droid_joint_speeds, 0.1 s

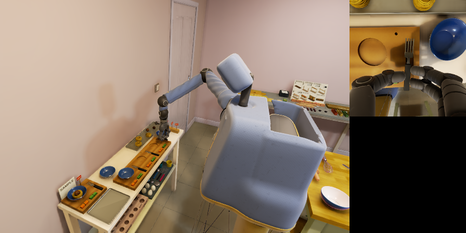R joints 107 61 -128 116 -68 -4 -121, 622 -441 55, -1 -5 -100, -13 -99 5, 9, tips 0 -17 158, 15 15 160, -15 15 160. Torso joints 774. Base. Camera 75 839 994, 30 -84 -46, -93 -36 5

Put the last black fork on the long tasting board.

[-0.15, 0.03, 0.07, -0.02, 0.01, -0.12, -0.18, 1.00, 0.000, 0.000, 0.000, 0.000, 0.000, 0.000, 0.000, 0.000, 0.000, 0.013, 0.000, 0.001, 0.01]
